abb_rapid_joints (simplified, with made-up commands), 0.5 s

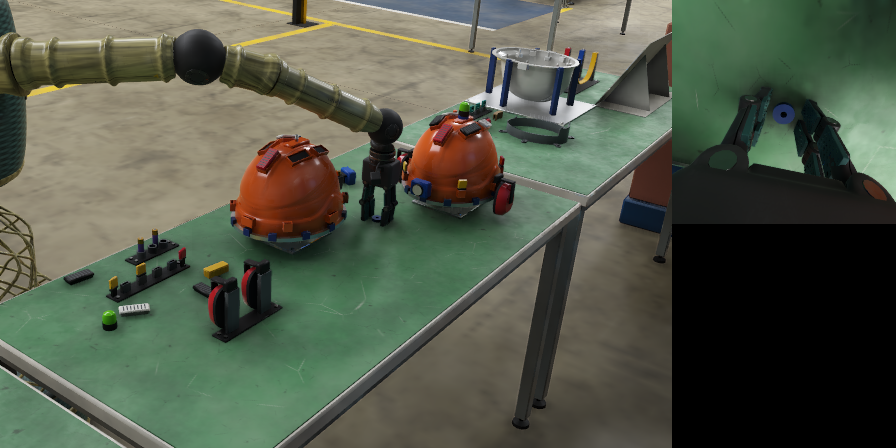R joints 101 22 31 44 -39 -64 144, 1003 -388 18, 0 0 -100, -64 77 0, 42. Torso joints 586. Base. Camera 242 -2090 875, 32 84 -43, 94 -33 5
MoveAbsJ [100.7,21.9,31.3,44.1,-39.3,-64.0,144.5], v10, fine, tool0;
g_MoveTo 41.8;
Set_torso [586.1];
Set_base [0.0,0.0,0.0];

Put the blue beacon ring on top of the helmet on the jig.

MoveAbsJ [100.8,21.9,31.2,44.1,-39.2,-64.0,144.5], v10, fine, tool0;
g_MoveTo 0.2;
